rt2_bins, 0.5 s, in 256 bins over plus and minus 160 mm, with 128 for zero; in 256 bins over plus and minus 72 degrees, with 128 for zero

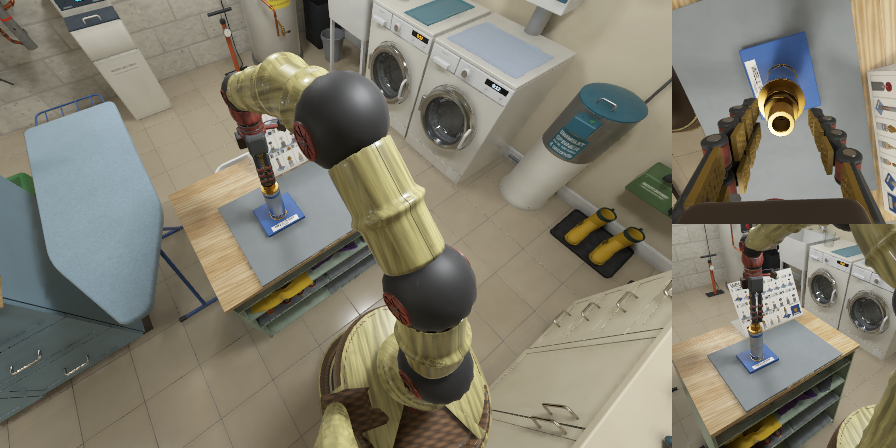R 641 295 1066, 0 2 -100, 98 19 1, 49. Camera 45 184 1732, 48 -10 -87, -19 -98 0

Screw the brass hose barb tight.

0 127 128 119 127 128 128 161
